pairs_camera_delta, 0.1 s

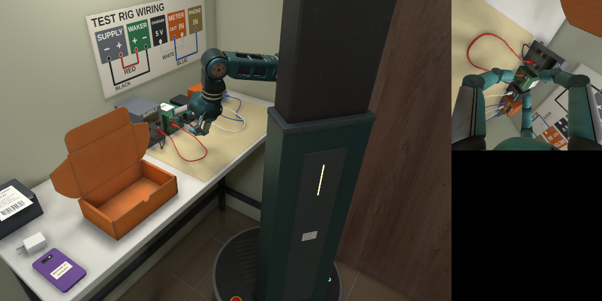R -125 -95 1025, -59 31 75, -54 -83 -9, 50, tips 0 -34 148, 28 16 148, -29 17 148. Base. Camera 641, -1 -82 -57

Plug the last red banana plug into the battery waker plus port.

grip=+95 thumb thumb_x=+0 thumb_y=-48 thumb_z=+5 index index_x=+45 index_y=+26 index_z=+5 middle middle_x=-44 middle_y=+26 middle_z=+4 | base forward=+0 left=+0 turn_left=+0.0
